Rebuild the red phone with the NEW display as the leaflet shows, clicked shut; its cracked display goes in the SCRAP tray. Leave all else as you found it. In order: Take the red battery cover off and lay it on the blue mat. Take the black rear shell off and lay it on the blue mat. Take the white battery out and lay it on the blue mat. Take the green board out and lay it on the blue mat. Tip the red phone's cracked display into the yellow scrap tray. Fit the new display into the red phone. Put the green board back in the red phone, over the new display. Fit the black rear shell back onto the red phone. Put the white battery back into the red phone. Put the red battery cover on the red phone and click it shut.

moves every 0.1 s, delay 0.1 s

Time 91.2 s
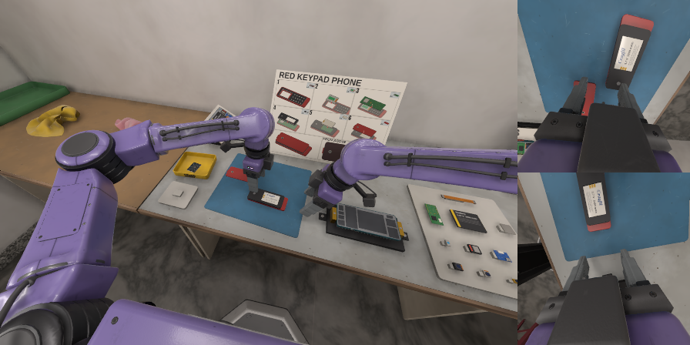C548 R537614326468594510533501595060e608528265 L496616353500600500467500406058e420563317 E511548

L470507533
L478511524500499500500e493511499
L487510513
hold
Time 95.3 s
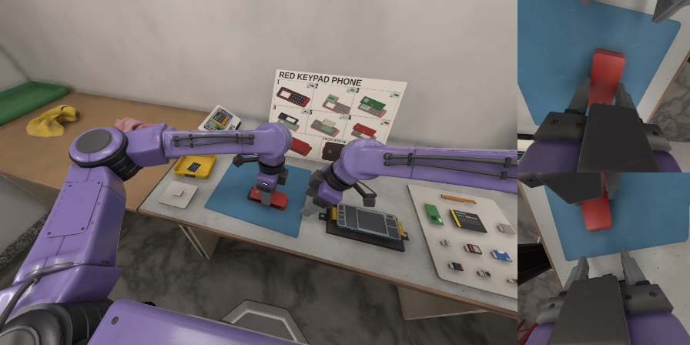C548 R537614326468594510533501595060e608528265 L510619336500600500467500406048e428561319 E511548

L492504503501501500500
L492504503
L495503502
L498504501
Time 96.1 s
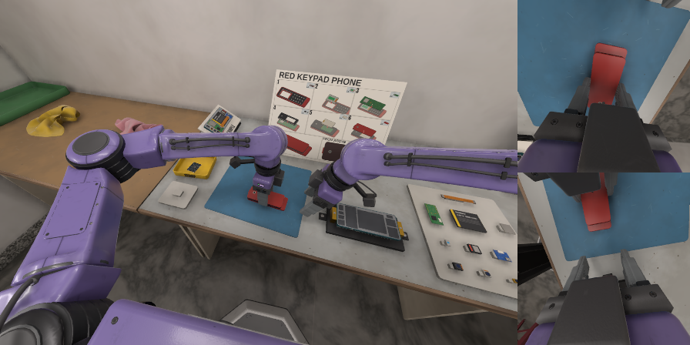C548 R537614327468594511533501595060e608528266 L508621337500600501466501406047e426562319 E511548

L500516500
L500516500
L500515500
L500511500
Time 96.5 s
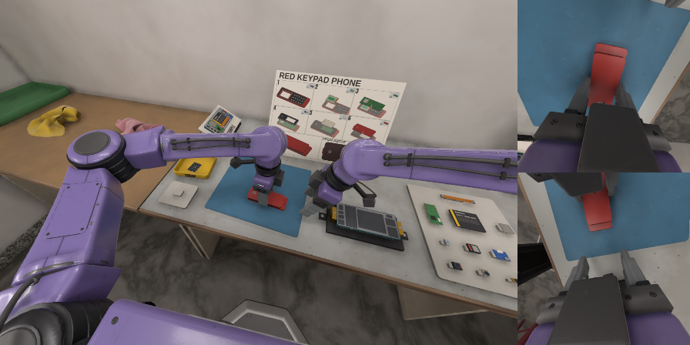C548 R537614327468594511533500595060e608528266 L508621338500600501466501406048e426563320 E511548

L500505500e500506501
L500500500e499502500
L500496500e500499500
L500495500e501498500
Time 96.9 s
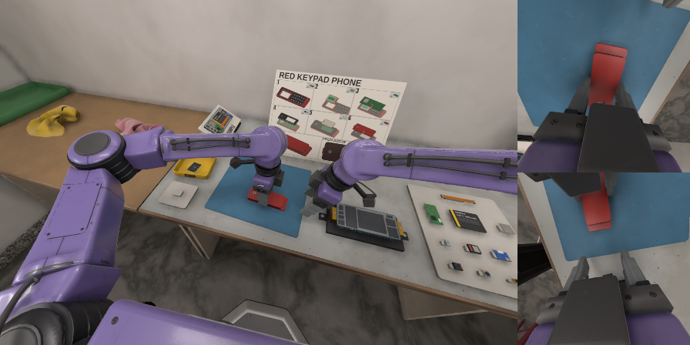C548 R537614326468594510533501595060e608528265 L508621337500600500466500406048e426563319 E511548

hold
hold
hold
L500499500
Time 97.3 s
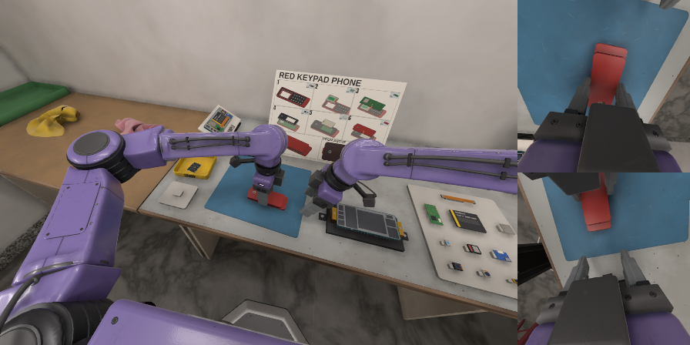C548 R537614326468594510533501595060e608528265 L508620337500600501466501406048e426563319 E511548

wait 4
L499499500
hold
hold
hold
L500502500
L500504500
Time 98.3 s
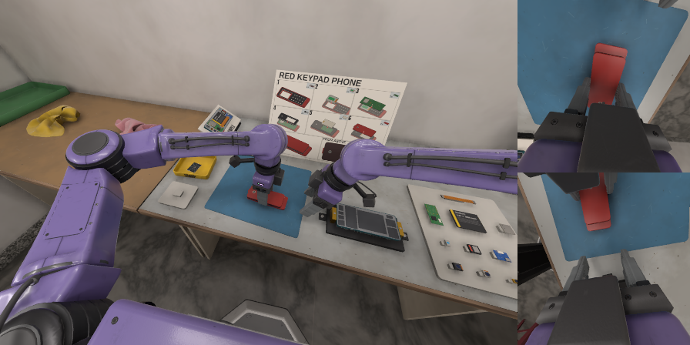C548 R537614326468594510533501595060e608528265 L508620337500600501466501406048e426562319 E511548

hold
L500503499500500500510
L500501499500500500508
hold
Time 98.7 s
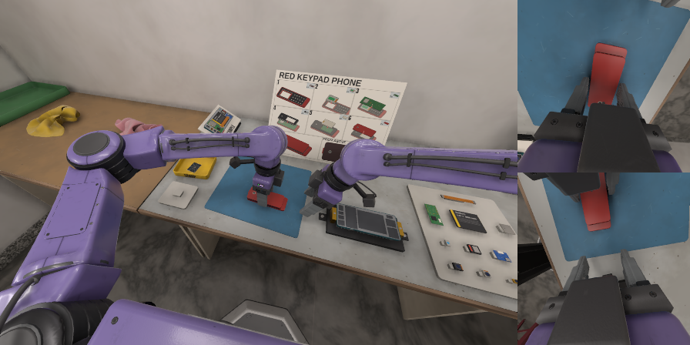C548 R537614326468594510533501595060e608528265 L508621337500600500466501406056e426563319 E511548

L500500500
R501498500
R505489498499500498500 L500494500
R510477496499501495500 L500487500
R516463493497501492500 L500477500
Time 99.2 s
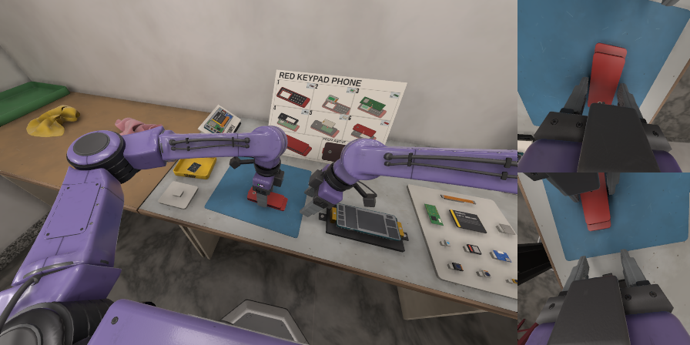C548 R538613326469594510533501595060e608527264 L508620336500600500466500406056e426562319 E511548

R520455491497501490500 L498468501
R519456491496501491500 L492457503e495479494
R516463493497501492500 L484449506e489477491
R510476495 L475447509e483479489
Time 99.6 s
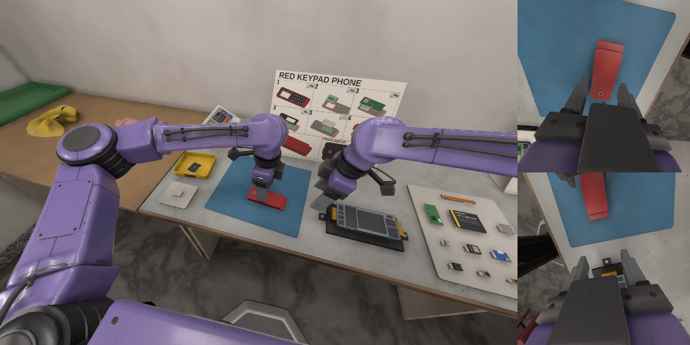C548 R545598324479597507534500594060e607521257 L506608338500600501467501406056e424556317 E511548

L470450511
L471459510
L476469509
L485481506
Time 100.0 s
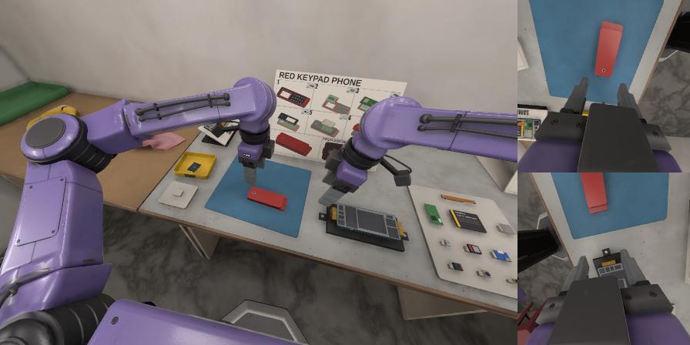C548 R546595323481598507534500594060e606520255 L497593341501600501467501406056e418550313 E511548

L492490503
hold
hold
hold
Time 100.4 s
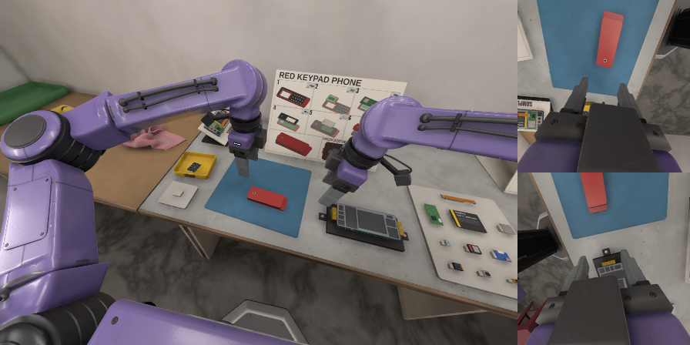C548 R546595323481598507534500594060e606520255 L495591341500600501466501406056e417549312 E511548

hold
hold
hold
hold
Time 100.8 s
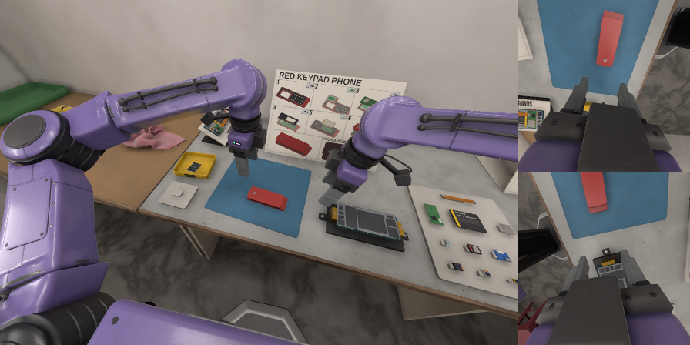C548 R546595323481598507534500594060e606520255 L495591341500600500466501406056e417549312 E511548

hold
hold
hold
hold
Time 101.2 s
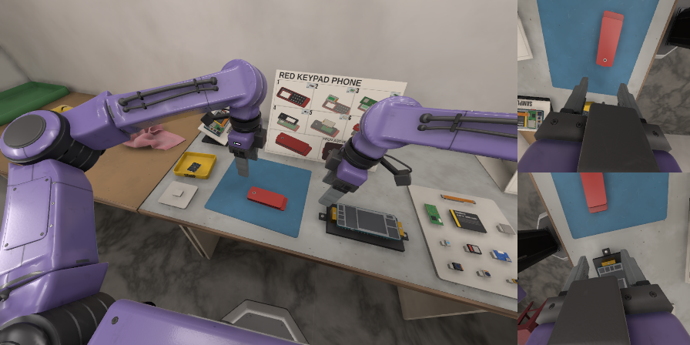C548 R546595323481598507534500594060e606520255 L495591341500600500466501406056e417549312 E511548

done
